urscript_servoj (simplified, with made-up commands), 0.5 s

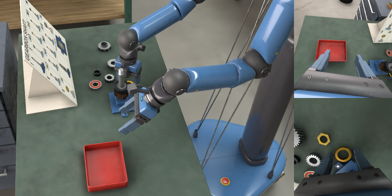R joints -23 27 51 0 -78 -31, 544 -23 16, 0 0 -100, -80 59 0, 63. L joints 17 8 99 19 -69 152, 614 309 188, 66 -11 -74, -17 -99 0, 74. Torso joints 845. Base. Camera 740 1128 1155, -16 -67 -72, -98 21 3
right: servoj([-0.3941, 0.4731, 0.8853, -0.0008, -1.3540, -0.5394])
right: rq_move(85)
left: servoj([0.2976, 0.1470, 1.7232, 0.3280, -1.2091, 2.6581])
left: rq_move(54)
set_torso([0.845])
set_base([0.000, 0.000, 0.0000])

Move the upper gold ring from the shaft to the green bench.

right: servoj([-0.3947, 0.4701, 0.8888, -0.0008, -1.3550, -0.5389])
right: rq_move(155)
left: servoj([0.2976, 0.1458, 1.7251, 0.3281, -1.2086, 2.6579])
set_base([0.000, 0.000, -0.0002])
